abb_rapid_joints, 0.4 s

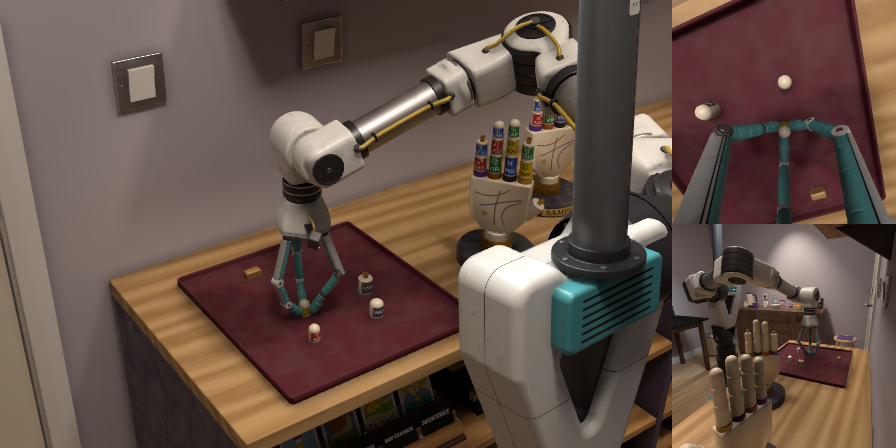R joints 112 25 -113 107 98 -70 40, 575 -27 22, 0 0 -100, 79 62 0, 13, tips 0 -12 199, 12 7 199, -12 7 199. Torso joints 261. Base. Camera -454 647 873, 71 -51 -49, -59 -81 -1
MoveAbsJ [111.9,24.5,-113.4,107.5,98.5,-70.1,40.5], vmax, fine, tool0;
g_MoveTo 13.1;
Set_thumb [0.0,-11.9,198.6];
Set_index [11.5,6.6,199.1];
Set_middle [-11.6,7.1,198.9];
Set_torso [261.5];
Set_base [0.0,0.0,0.0];

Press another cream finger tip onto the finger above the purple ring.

MoveAbsJ [116.3,27.9,-111.6,108.8,103.1,-73.5,41.0], vmax, fine, tool0;
g_MoveTo 0.3;
Set_thumb [0.0,-0.8,194.6];
Set_index [-5.4,-3.5,192.0];
Set_middle [4.5,-2.1,192.6];
Set_torso [263.8];
Set_base [0.0,-0.1,0.0];
